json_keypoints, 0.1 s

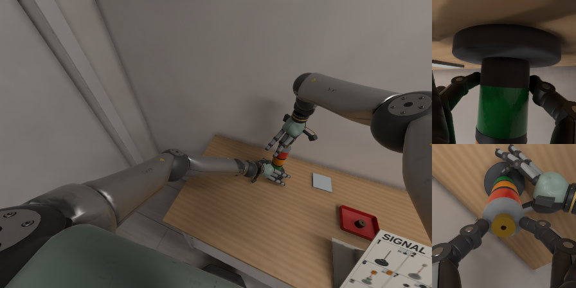R 704 -126 234, 1 0 -100, -77 64 -1, 36, tips 0 -27 145, 23 102 129, 0 26 146, -23 101 130. L 702 -121 43, 60 -58 -55, 70 72 0, 51, tips 0 36 145, 23 -90 140, 0 -33 147, -23 -79 145. Base. Camera 133 24 777, 64 21 -74, 31 -95 0
{"right": {"points": [702.7, -125.5, 354.4, 725.5, -143.2, 234.7, 682.5, -107.8, 234.2], "thumb": [0.0, -27.5, 145.2], "index": [23.0, 102.5, 129.1], "middle": [0.0, 25.9, 146.3], "ring": [-23.0, 101.3, 130.5]}, "left": {"points": [630.3, -51.6, 109.2, 726.9, -95.5, 42.8, 677.3, -146.6, 42.7], "thumb": [0.0, 36.1, 144.7], "index": [23.0, -89.6, 139.7], "middle": [0.0, -32.9, 146.5], "ring": [-23.0, -79.1, 144.9]}, "base": [0.0, 0.0, 0.000]}

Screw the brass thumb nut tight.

{"right": {"points": [702.8, -125.0, 354.7, 731.4, -130.7, 235.1, 677.1, -120.0, 234.4], "thumb": [0.0, -27.4, 145.3], "index": [23.0, 102.4, 129.0], "middle": [0.0, 26.0, 146.2], "ring": [-23.0, 102.7, 129.0]}, "left": {"points": [630.4, -50.6, 108.9, 722.0, -99.4, 42.6, 683.0, -140.0, 42.4], "thumb": [0.0, 16.8, 140.1], "index": [23.0, -89.9, 139.7], "middle": [0.0, -0.5, 136.5], "ring": [-23.0, -78.7, 145.0]}, "base": [0.0, 0.1, 0.000]}
